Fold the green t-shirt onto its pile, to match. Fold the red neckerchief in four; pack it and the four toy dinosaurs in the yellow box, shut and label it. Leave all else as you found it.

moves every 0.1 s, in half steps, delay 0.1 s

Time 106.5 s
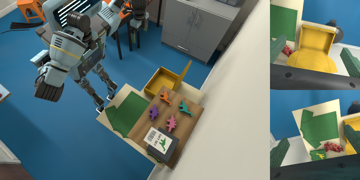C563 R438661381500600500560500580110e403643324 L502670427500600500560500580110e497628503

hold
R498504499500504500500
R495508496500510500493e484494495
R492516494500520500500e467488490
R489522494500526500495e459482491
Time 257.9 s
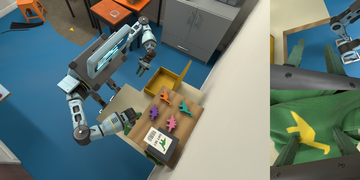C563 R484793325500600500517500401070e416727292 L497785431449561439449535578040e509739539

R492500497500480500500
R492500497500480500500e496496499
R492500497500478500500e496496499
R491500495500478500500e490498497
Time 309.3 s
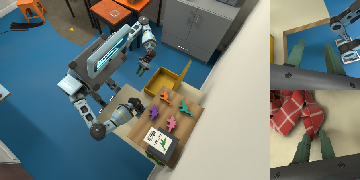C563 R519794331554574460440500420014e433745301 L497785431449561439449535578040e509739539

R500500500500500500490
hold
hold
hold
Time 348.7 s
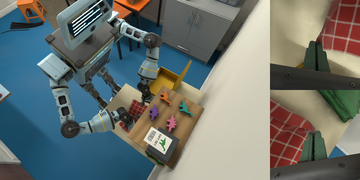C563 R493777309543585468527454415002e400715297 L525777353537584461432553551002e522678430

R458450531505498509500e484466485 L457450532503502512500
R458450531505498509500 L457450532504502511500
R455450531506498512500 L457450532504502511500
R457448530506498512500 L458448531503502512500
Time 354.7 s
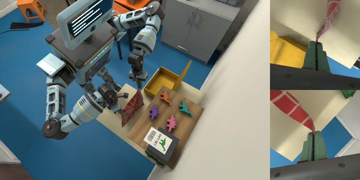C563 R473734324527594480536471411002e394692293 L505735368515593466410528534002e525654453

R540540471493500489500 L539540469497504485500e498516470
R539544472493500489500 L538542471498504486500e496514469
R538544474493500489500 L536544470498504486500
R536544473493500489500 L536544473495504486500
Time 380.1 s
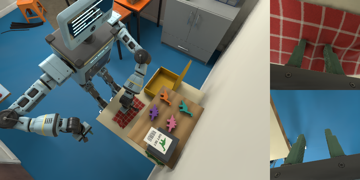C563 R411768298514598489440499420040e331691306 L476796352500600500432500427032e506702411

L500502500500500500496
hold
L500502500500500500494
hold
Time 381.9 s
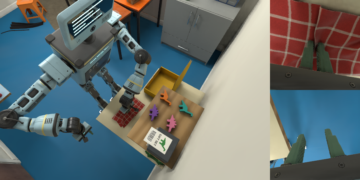C563 R411768298514598489440499420040e331691306 L476796352500600500432500427003e506702412

L500502500500500500505
hold
L500502500500500500495
hold
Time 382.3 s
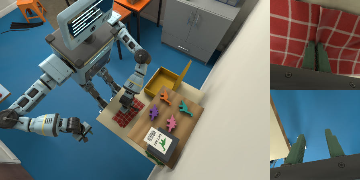C563 R411768298514598489440499420040e331691306 L476796352500600500432500427004e506702412

hold
hold
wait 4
L500502500500500500514
L500502500500500500506
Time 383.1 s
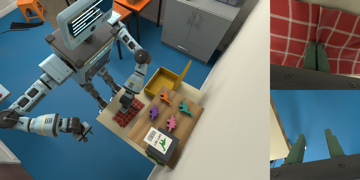C563 R411768298514598489440499420040e331691306 L476796352500600500432500427002e506702412

hold
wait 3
L500502500500500500506
hold
hold
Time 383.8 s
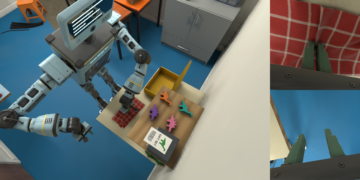C563 R411768298514598489440499420040e331691306 L476796352500600500432500427011e506702412

hold
L500502500500500500506
hold
hold
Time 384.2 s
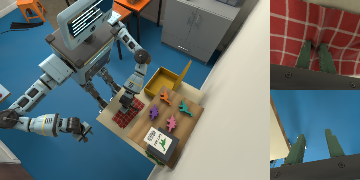C563 R411768298514598489440499420040e331691306 L476796352500600500432500427017e506702412

hold
L500502500500500500506
hold
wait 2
L500502500500500500507
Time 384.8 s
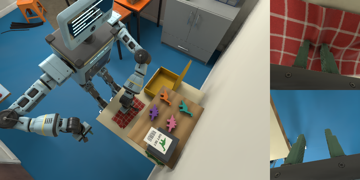C563 R411768298514598489440499420040e331691306 L476796352500600500432500427023e506702412

hold
hold
hold
L502502501502500501506
hold
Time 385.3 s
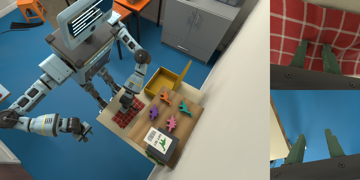C563 R411768298514598489440499420040e331691306 L476796352500600500432500427035e506702412

L500502500500500500500
hold
L499502502500500500506
hold
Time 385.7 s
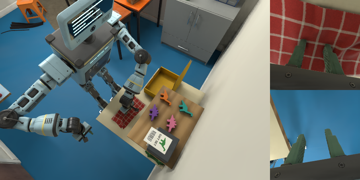C563 R411768298514598489440499420040e331691306 L476796352500600500432500427041e506702412

hold
hold
L500502500500500500507
hold
hold
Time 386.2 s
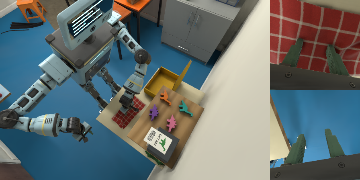C563 R411768298514598489440499420040e331691306 L476796352500600500432500427048e506702412

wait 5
L502494501
L502484501
L503472502
L506464505500500500503e511468506
L516460515
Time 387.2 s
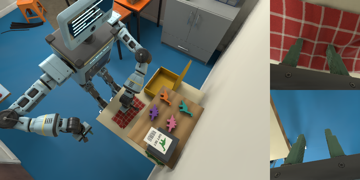C563 R411768298514598489440499420040e331691306 L477792352500600500432500427049e508698413

R500500500 L529462525500500500493
L543468539
L553474549500500500496
L552486550e542474547
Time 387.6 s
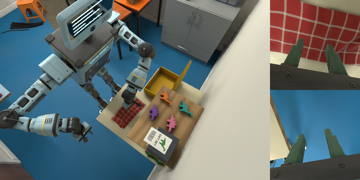C563 R411768298514598489440499420040e331691306 L484784359500600500432500427044e516691421

L546496546
L544500542
L542504540
L534504531500500500503
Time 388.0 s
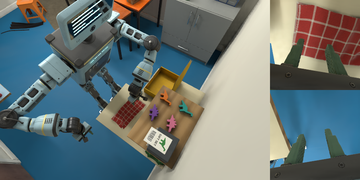C563 R411768298514598489440499420040e331691306 L494783369500600500432500427044e523688430

L523504523
L511504511502500501496
hold
hold
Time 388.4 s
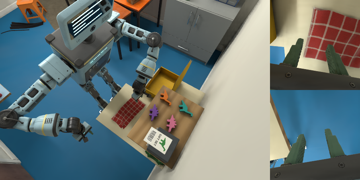C563 R411768298514598489440499420040e331691306 L499784373499600500432499427043e525689434

hold
hold
hold
L497510500500500500503
L494522501500500500496e495508491
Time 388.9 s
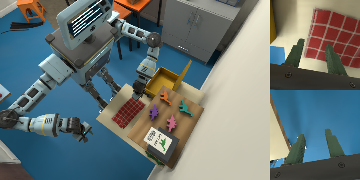C563 R411768298514598489440499420040e331691306 L498785373499600500432500427046e525689433

L494534501
L493538499
L496534499
L497528500
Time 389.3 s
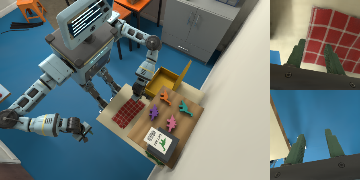C563 R411768298514598489440499420040e331691306 L497792373499600500432500427039e524694431

L500522500
L500518500
L500512500
L500506500
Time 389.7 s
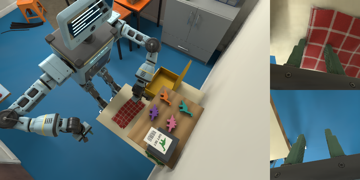C563 R412768298514598489440499420040e331691306 L497796373499600500432500427039e523697431

L500502500500500500497
L500502500500500500496
hold
L500502500500500500503
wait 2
L500502500501500498496
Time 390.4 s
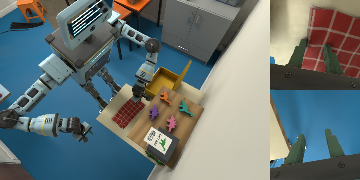C563 R411768298514598489440499420040e331691306 L497796373499600500432499427035e523697431

L498502499501500498490
L497502498500500500490
L495502496
L497502498500500500497
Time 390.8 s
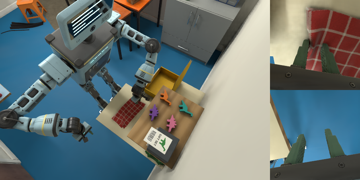C563 R411768298514598489440499420040e331691306 L496796373500600500432500427025e523697430

L497502498500500500494
L498502496
L496502495500500500496
L495502496
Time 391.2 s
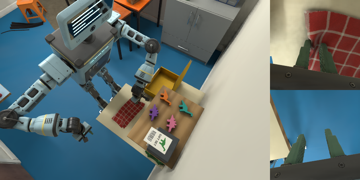C563 R411768298514598489440499420040e331691306 L496796372500600500432500427016e522697429

L497502498500500500496
L497502498
L497502498500500500497
L495502496
